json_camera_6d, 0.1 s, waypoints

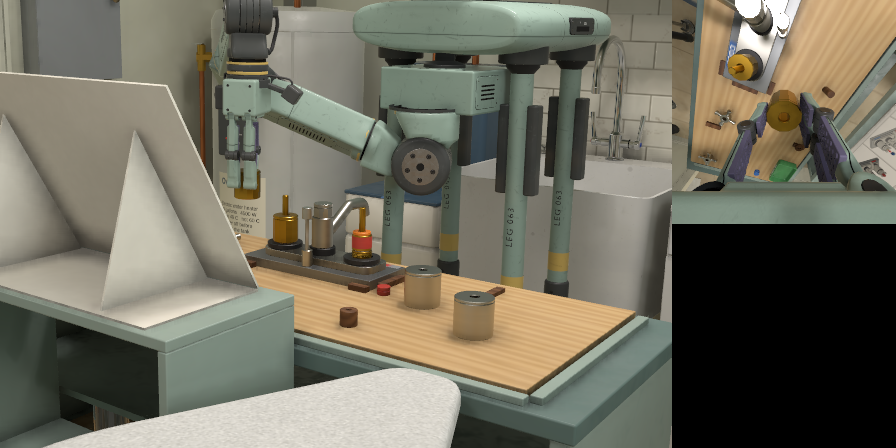R -138 -77 1447, -2 98 22, -22 21 -95, 39. Camera 412, 2 -98 -22
{"arm": {"position": [-0.138, -0.077, 1.447], "rotation": [0.976, 0.070, -0.207, -0.217, 0.207, -0.954], "gripper": 0.039}}

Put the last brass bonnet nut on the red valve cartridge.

{"arm": {"position": [-0.068, -0.089, 1.432], "rotation": [0.968, -0.038, 0.249, 0.251, 0.220, -0.943], "gripper": 0.030}}
